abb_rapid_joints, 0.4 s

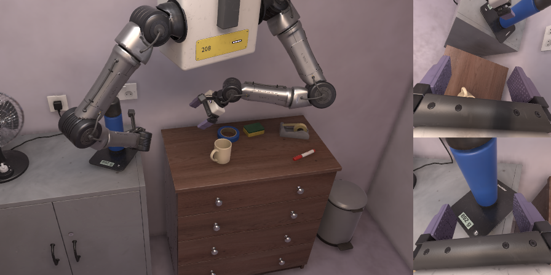R joints 6 48 -111 104 -114 62 -116, -193 -265 217, -91 -3 -42, -4 100 0, 94. L joints 39 21 -124 134 21 -50 -148, -1 -28 350, -41 -57 -71, -91 19 37, 94. Torso joints 758. Base. Camera 1076 -729 1227, -65 45 -61, 54 84 4
T_ROB_R: MoveAbsJ [6.0,48.5,-110.7,103.8,-114.2,62.2,-116.3], vmax, fine, tool0;
T_ROB_R: g_MoveTo 94.0;
T_ROB_L: MoveAbsJ [38.7,20.8,-123.7,133.6,21.3,-50.1,-148.0], vmax, fine, tool0;
T_ROB_L: g_MoveTo 94.0;
Set_torso [757.8];
Set_base [0.0,0.0,0.0];

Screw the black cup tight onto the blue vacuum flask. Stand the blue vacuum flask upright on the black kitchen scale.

Stop;
